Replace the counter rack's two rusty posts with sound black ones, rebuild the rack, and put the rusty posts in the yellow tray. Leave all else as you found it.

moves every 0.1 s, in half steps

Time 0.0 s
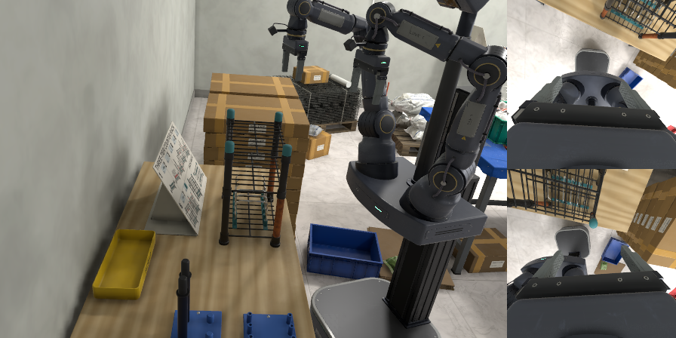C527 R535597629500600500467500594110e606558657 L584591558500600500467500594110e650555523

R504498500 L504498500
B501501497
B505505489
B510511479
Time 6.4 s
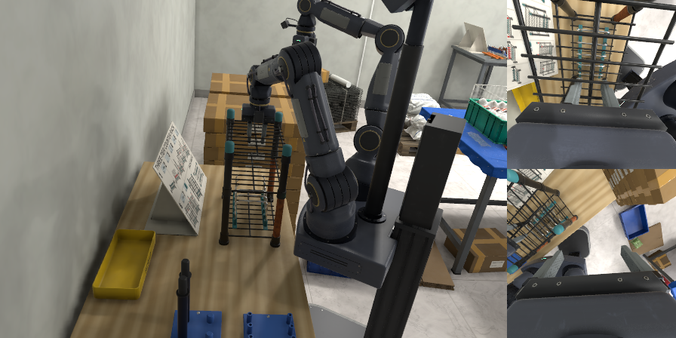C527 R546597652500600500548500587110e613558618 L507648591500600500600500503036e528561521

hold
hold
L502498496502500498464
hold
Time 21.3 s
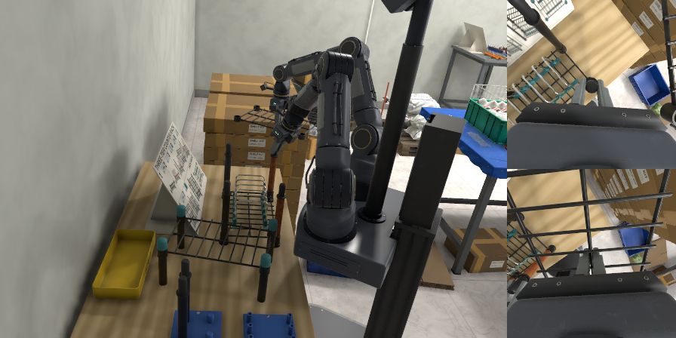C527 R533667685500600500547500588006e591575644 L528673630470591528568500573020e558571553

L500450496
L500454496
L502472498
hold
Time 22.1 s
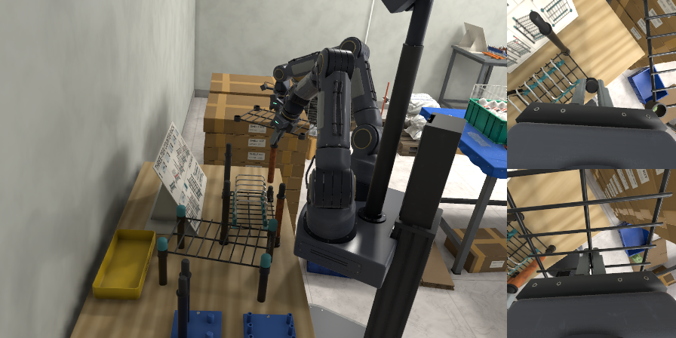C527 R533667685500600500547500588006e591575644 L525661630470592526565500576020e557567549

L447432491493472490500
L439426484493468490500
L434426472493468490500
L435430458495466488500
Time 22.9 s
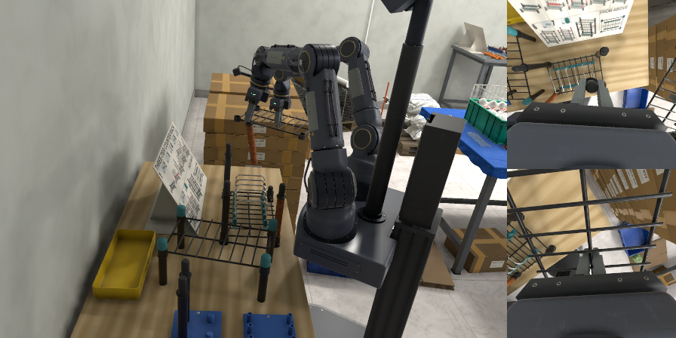C527 R533667685500600500547500588006e591575644 L498635610480598505521499598020e543563539

L444468413497466488500
L444472413497466488500
L442476412499466486500
L440480412501466486500
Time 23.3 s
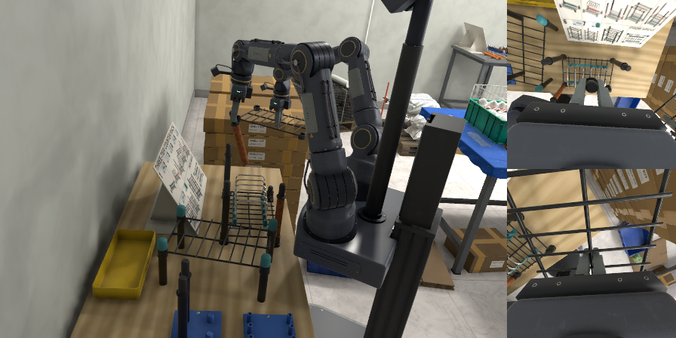C527 R533667685500600500547500588006e591575644 L485629592490599500495500600020e537561530

L442484414501466488500
L440488412501466488500
L440494414503466488500
L440500416503466488500
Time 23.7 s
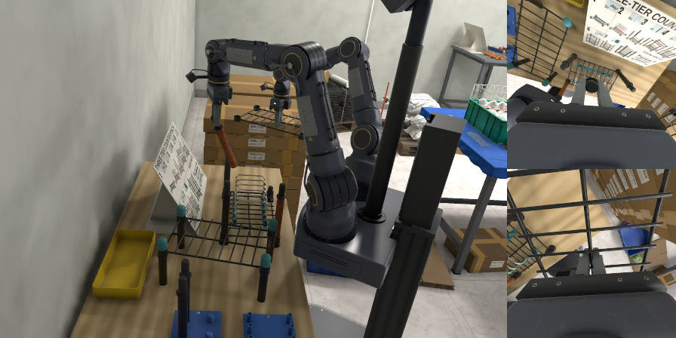C527 R533667685500600500547500588006e591575644 L473628576498600500472500596020e531560522

L440506416503466488500
L438510416505466490500
L438514416507466490500
L438520416507466490500
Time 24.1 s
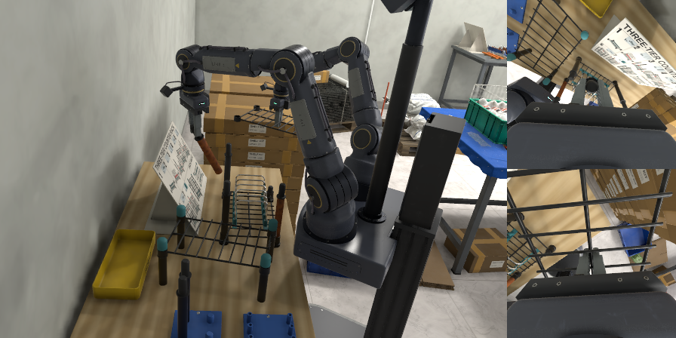C527 R533667685500600500547500588006e591575644 L458631556508600505445500584020e524562517

L439526420507468490500
L439530420507466490500
L441534426509466491500
L441540428510466493500
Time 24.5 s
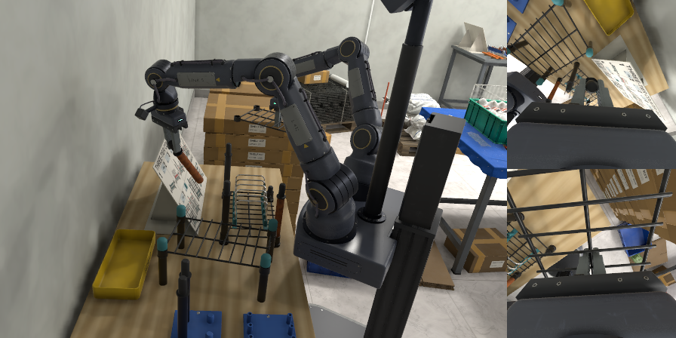C527 R533667685500600500547500588006e592575644 L445637541513598513428500569020e513567514

L441546428510466493500
L443548431510466493500
L444554433512466493500
L446560437512466495500
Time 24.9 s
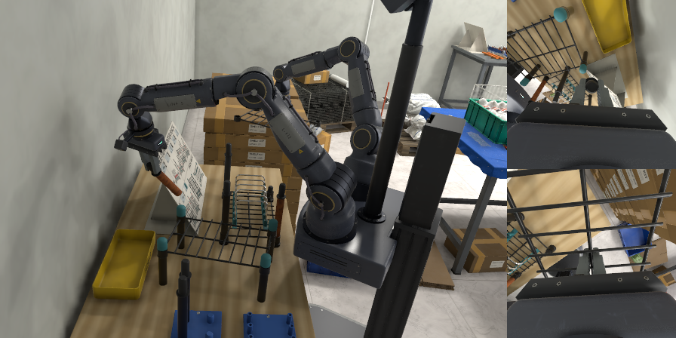C527 R533667685500600500547500588006e592575644 L431650525513596525411500545020e502575509

L446566439512466495500
L446568447512468497500
R502494498 L449572451514466497500e448562477
L453576453514466497500
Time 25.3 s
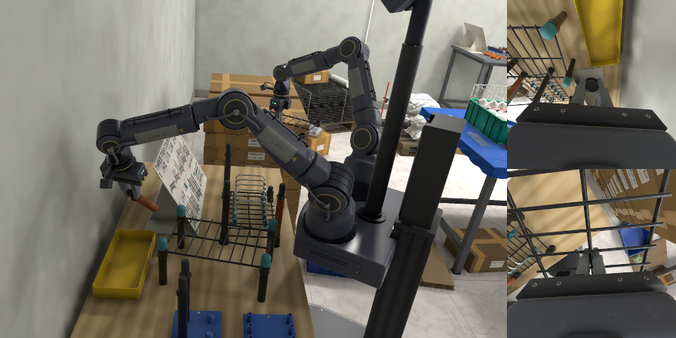C527 R533667684500600500547500588006e592575644 L419666513508592537402500521020e490588504

L453582457512466499500
L458580467512468499500
L466568476510472501500
L477552483508480501500
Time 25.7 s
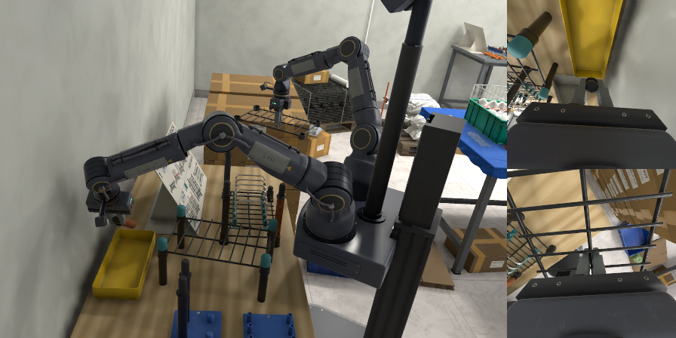C527 R533667684500600500547500588006e592574644 L410682506499589546400500499020e482601497

L490528493504490502500
L498506498
hold
hold
L502496500502500500500
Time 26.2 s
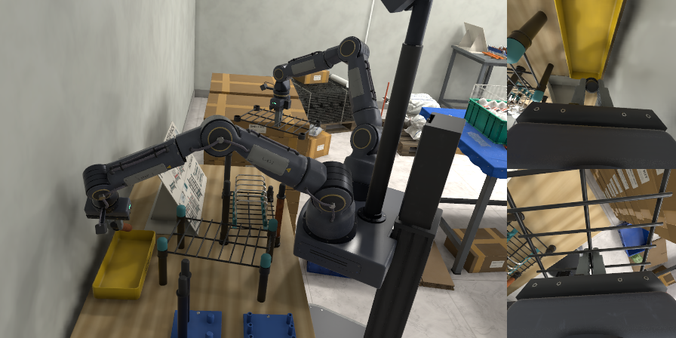C527 R533667684500600500547500588006e592574644 L409685506498589546400500496020e481604496

hold
L502512496
L502534494500498500500
L499546492
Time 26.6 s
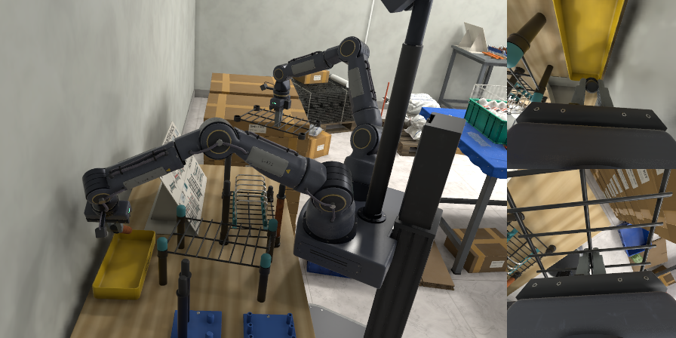C527 R533667684500600500547500588006e592575644 L409688505498588547400500495020e480606495

L502546494502500500500
L502540494
L502534496
L503532490
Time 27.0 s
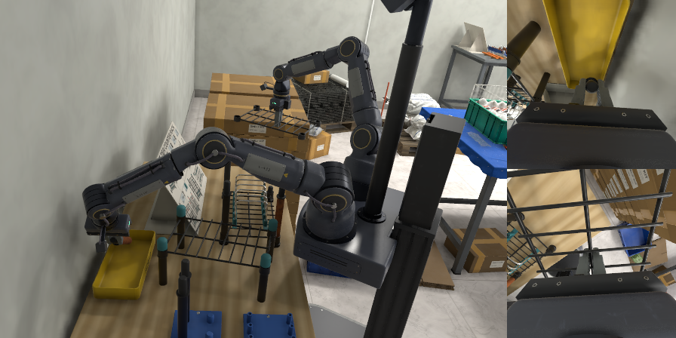C527 R533667684500600500547500588006e592574644 L408698504498588548400500495020e478612494

L505534478
L504544468
L504556464
L504560470
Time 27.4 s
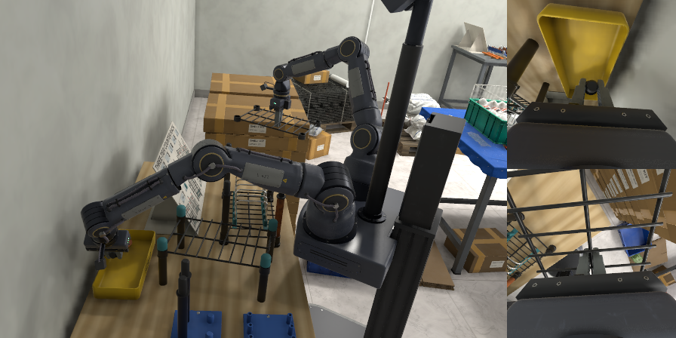C527 R533667684500600500547500588006e592575644 L409708498498587549400500495021e476620490

L504562474
L503558480
L503548486
L503538490
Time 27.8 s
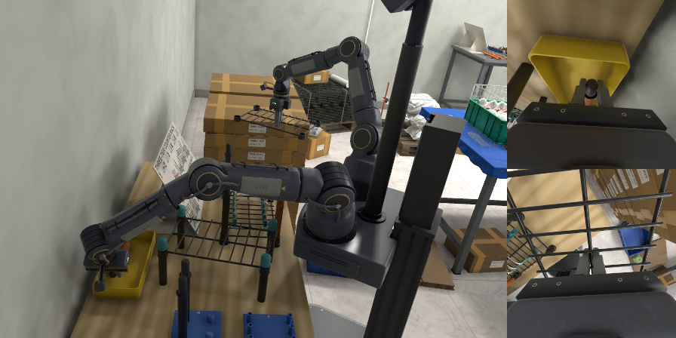C527 R533667684500600500547500588006e592575644 L409720494498587549400500495020e475631487

L502530494
L502520496
L502508498
hold
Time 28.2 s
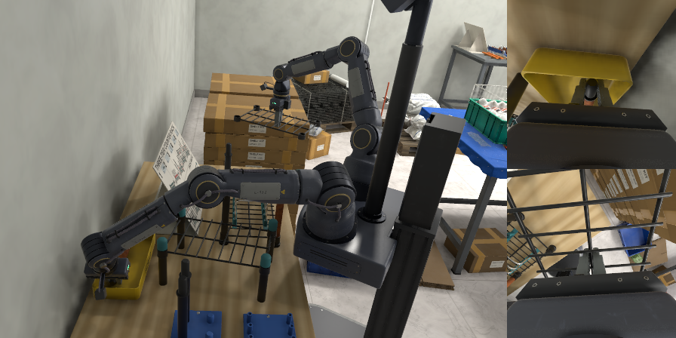C527 R533667684500600500547500588006e591575644 L409725493498587549400500495020e475635486

hold
L502500500498500500510
hold
hold
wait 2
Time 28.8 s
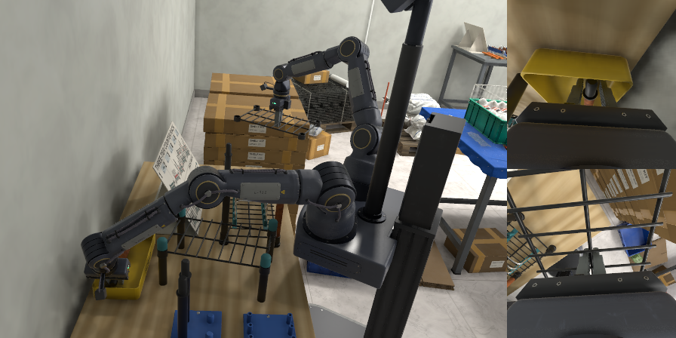C527 R533667684500600500547500588006e591575644 L409725493498587548400500495030e475635486

hold
L502482498
L502456498
L508432495496504500514
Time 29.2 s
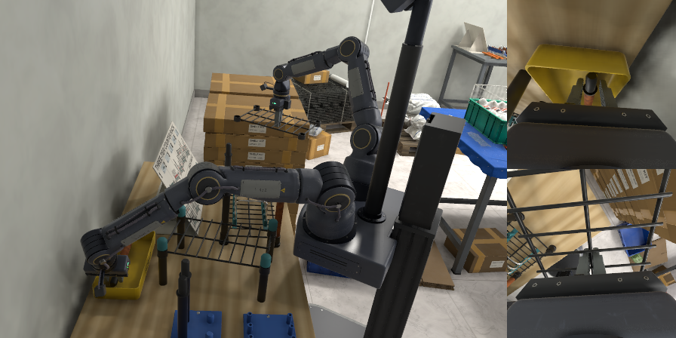C527 R533667684500600500547500588006e592575644 L409721493498588548400500495030e475631486

L521420489492510499500e507428518
L537414476490518499500e513420519
L552414467486524501500
L562418462482528501500
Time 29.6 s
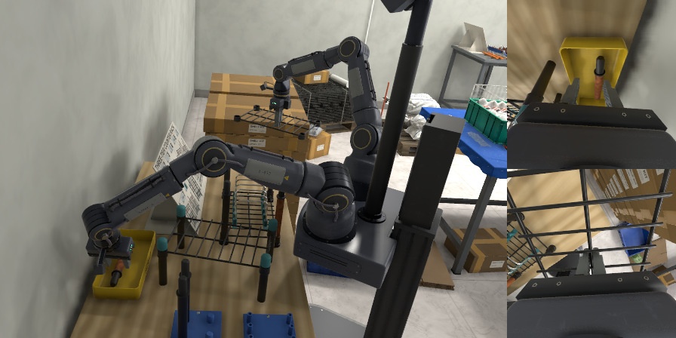C527 R533667684500600500547500588006e592574644 L416703488503591541400500507044e479612490

L568420460482530501500
L567424458482530503500
L569428457482530503500
L571428457482532503500
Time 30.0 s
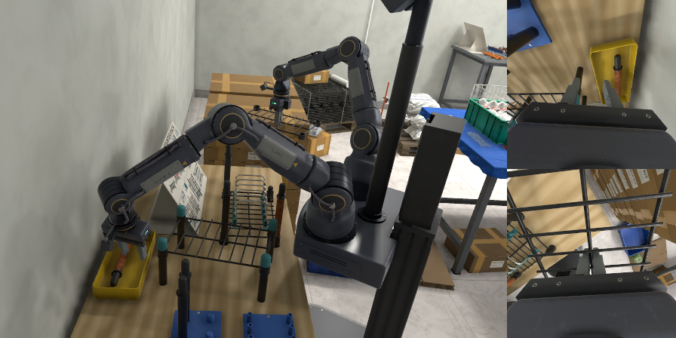C527 R533667684500600500547500588006e591575644 L431687479507596526404499529044e488591492

L573430457482530505500
L577434455482530507500
L579438457484530507500
L585448456484530507500
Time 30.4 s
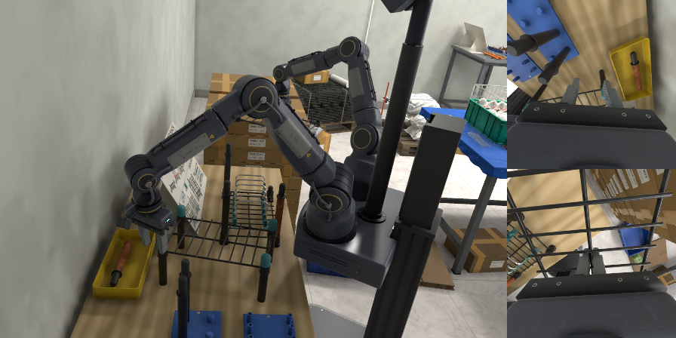C527 R533667684500600500547500588006e591575644 L447672470506599513414499550044e504574492

L589466458485530509500
L584486465487528509500
L569504478488522507500
L545510487492514505500
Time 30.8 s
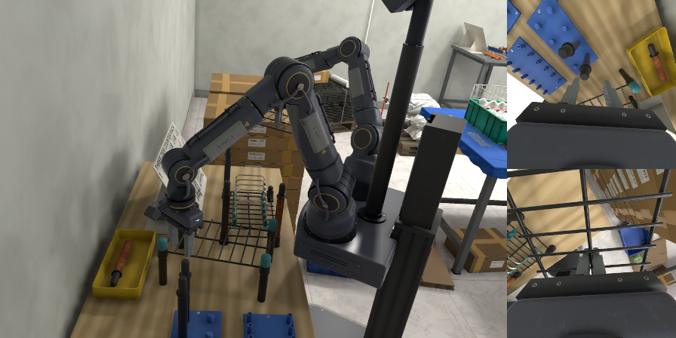C527 R533667684500600500547500588006e591575644 L463668463502600503424499565044e521563487

L520506495
hold
hold
hold
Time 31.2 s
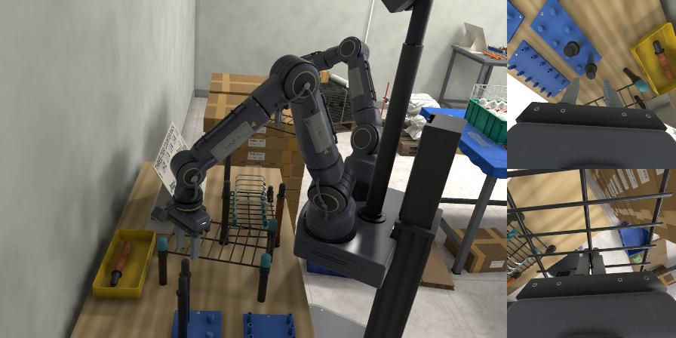C527 R533667685500600500547500588006e591575644 L466670463500600500427500568044e523562487

hold
hold
L502500500
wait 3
L499512492
L495526486
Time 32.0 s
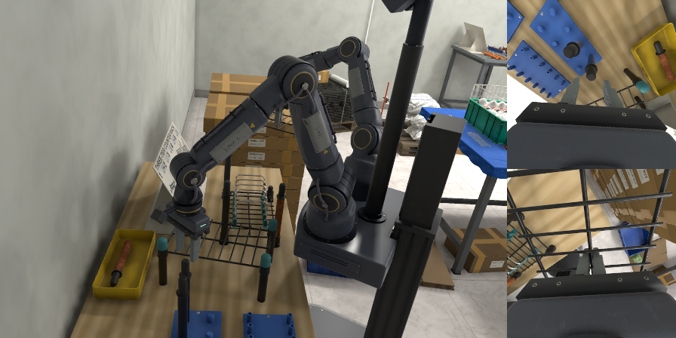C527 R533667684500600500547500588006e591575644 L466671462500600500427500568044e521563487

L495540488
L500546494
L502540498
L502530500
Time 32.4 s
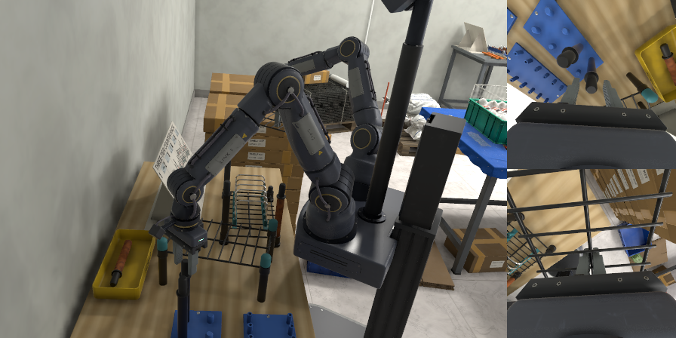C527 R533667684500600500547500588006e591575644 L466681461501600500427500568044e514567487

L502516500
hold
hold
L502498498500500502460
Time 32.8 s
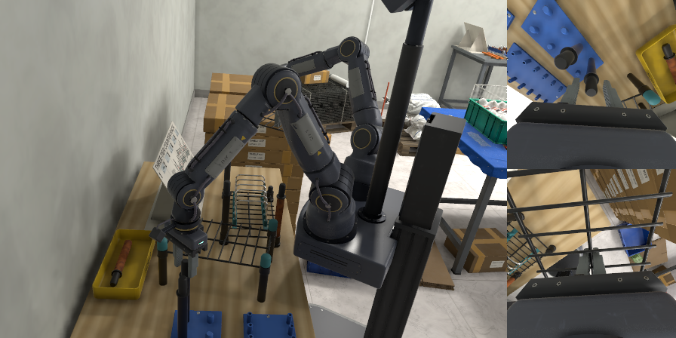C527 R533667684500600500547500588006e591575644 L465682461500600500427500568044e513567488

L502498498500500500460
L502498500500500500460
hold
L502498498500500500466
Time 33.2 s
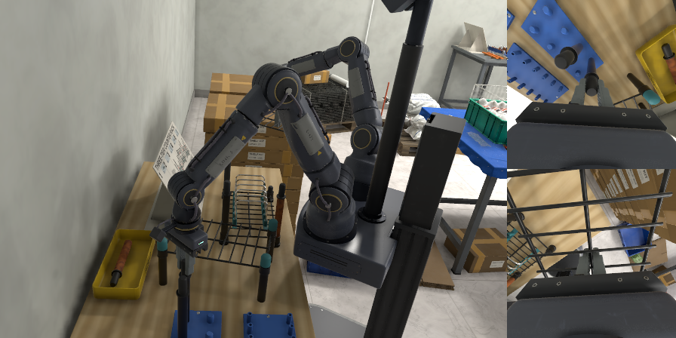C527 R533667684500600500547500588006e591575644 L466682461500600500427500568021e513567488

hold
L500496498
L502478500
L502460500
